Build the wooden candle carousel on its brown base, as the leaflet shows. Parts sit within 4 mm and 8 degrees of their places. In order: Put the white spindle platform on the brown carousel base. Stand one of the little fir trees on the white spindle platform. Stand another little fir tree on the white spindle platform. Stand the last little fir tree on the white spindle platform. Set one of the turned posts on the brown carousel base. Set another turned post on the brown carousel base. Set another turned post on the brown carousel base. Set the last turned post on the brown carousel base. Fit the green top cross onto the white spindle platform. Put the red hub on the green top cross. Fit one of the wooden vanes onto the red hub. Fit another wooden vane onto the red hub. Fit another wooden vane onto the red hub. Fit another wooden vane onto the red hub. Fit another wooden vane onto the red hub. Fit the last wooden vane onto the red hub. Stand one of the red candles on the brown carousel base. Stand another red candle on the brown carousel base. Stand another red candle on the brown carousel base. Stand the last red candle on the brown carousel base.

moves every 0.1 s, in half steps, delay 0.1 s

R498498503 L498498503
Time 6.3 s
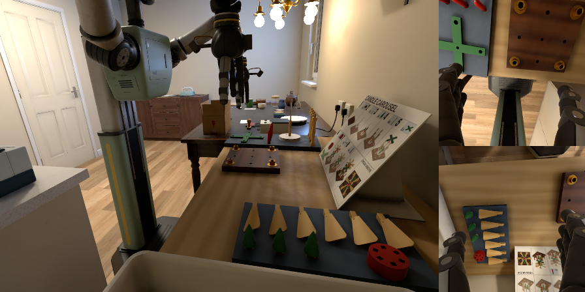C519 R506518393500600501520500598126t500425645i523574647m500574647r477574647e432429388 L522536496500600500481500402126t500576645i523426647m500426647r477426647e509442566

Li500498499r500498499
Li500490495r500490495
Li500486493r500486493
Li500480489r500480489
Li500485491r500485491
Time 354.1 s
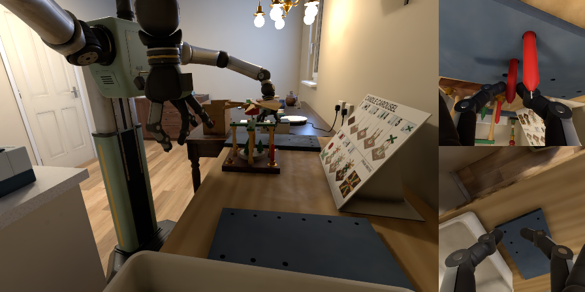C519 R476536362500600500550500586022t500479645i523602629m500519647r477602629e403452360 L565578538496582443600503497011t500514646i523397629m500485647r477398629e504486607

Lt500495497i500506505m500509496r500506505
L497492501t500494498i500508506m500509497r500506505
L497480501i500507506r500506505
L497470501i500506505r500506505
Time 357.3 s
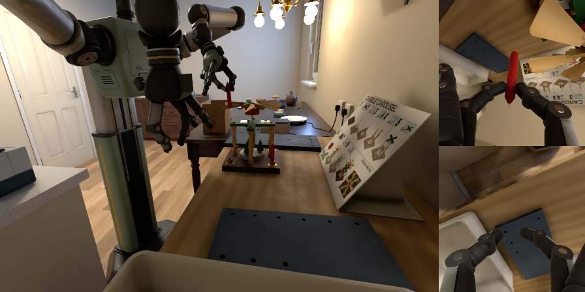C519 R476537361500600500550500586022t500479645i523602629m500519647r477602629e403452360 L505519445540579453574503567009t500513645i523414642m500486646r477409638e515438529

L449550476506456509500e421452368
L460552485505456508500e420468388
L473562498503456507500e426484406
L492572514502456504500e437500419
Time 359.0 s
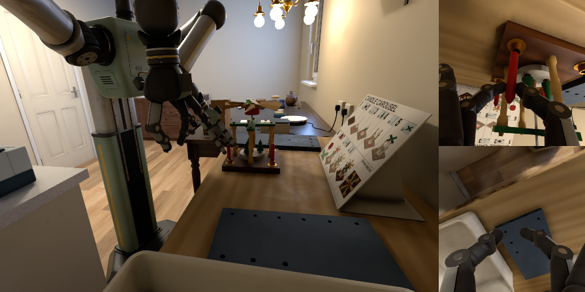C519 R476537361500600500550500586022t500479645i523602629m500519647r477602629e403452360 L506567454558582501496502600009t500513645i523414642m500486646r477409638e496453487

L500498504
hold
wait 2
L501500505
L502502508497500501500
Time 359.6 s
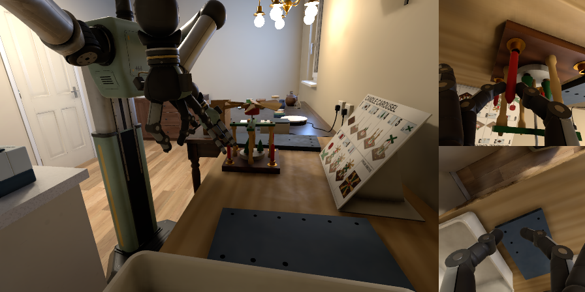C519 R476537361500600500550500586022t500479645i523602629m500519647r477602629e403452360 L506567454558582500496502600009t500513645i523414642m500486646r477409638e497453488

hold
L500502504
L501504503
L499506502
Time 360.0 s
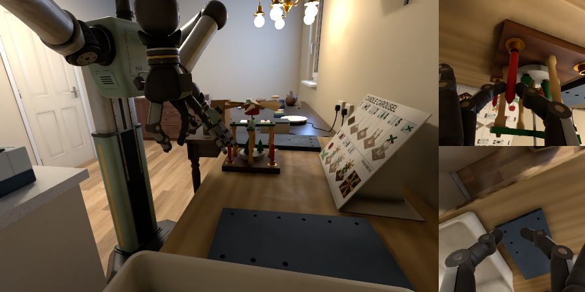C519 R476537361500600500550500586022t500479645i523602629m500519647r477602629e403452360 L506568455557582500496504600009t500513645i523414642m500486646r477409638e498453488

L498506503
L498504503
L499502502
hold
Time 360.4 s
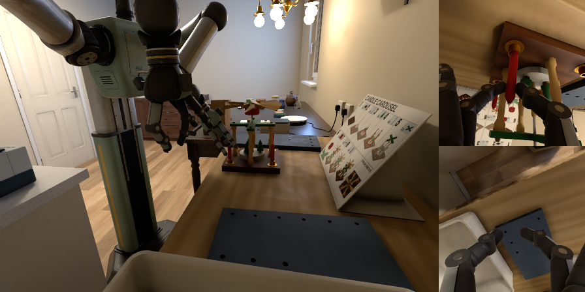C519 R476537361500600500550500586022t500479645i523602629m500519647r477602629e403452360 L506569455557582500496503600009t500513645i523414642m500486646r477409638e498454488

hold
hold
L498506503
L498514503
L498516503
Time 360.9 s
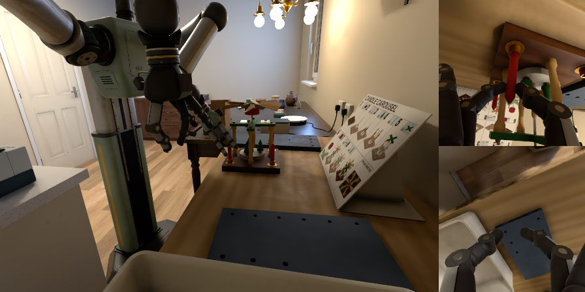C519 R476537361500600500550500586022t500479645i523602629m500519647r477602629e403452360 L506571455557582500496503600009t500513645i523414642m500486646r477409638e497456487

L501512503
hold
hold
L498498503
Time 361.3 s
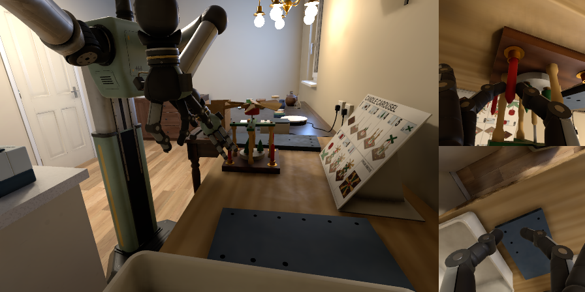C519 R476537361500600500550500586022t500479645i523602629m500519647r477602629e403452360 L506573455557582500496503600010t500513645i523414642m500486646r477409638e498457487

hold
Lt500496499i500496497m500507498
Lt500499499i500499499m500502499
L499500502t500501500i500499500m500499500
hold
Lt500501500m500499500
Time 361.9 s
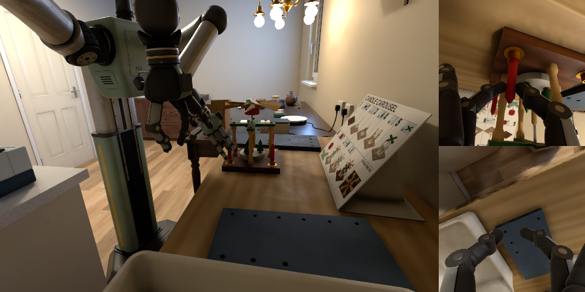C519 R476537361500600500550500586022t500479645i523602629m500519647r477602629e403452360 L506573455557582500496503600012t500514645i523415643m500485647r477409638e498457487

Lt500501500m500499500
L498498503t500504500i500498499m500497500r500499499
L496494502t500508500i500493496m500494500r500495497
L493486503i500490493r500493494
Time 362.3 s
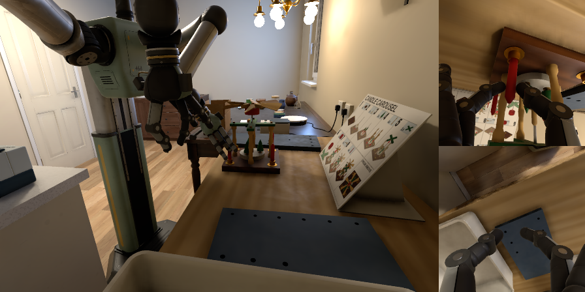C519 R476537361500600500550500586022t500479645i523602629m500519647r477602629e403452360 L506573455557582500496503600016t500516645i523412641m500483647r477408638e497457487

L485466502i500490492m500497500r500492494e493474503
L478450505499500502500r500496497e491460506
L475448515500504504500i500493494
L479454531500512507500r500496497
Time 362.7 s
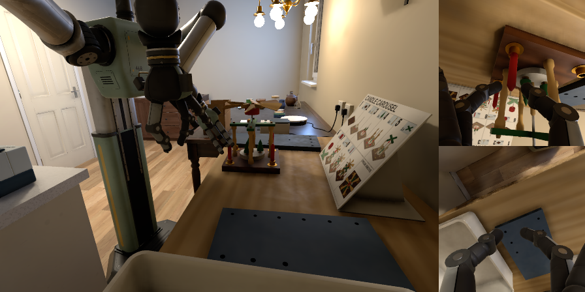C519 R476537361500600500550500586022t500479645i523602629m500519647r477602629e403451360 L503565456557582499496504600026t500522645i523405636m500479647r477402634e497450489

L482458552501524514500r500496496
L488460570501532522500i500493494
L491464576503536525500i500496496r500496497
L494466576505536526500i500496496r500497498
